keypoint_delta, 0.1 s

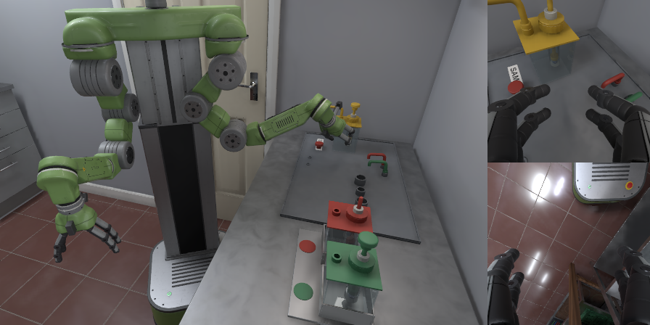R -444 625 572, 0 100 0, 98 0 21, 126, tips 18 -74 147, 18 74 147, -18 74 147, -18 -74 147. L 384 516 1048, 56 67 49, 69 -5 -72, 50, tips 18 33 147, 18 -33 146, -18 -33 147, -18 33 147. Base. Camera 1454, -1 52 86, 100 1 0

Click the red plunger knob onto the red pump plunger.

R500500500500500500500500500 L469529547504491511494488514t500500500i500499500m500500500r500500500 B500500500
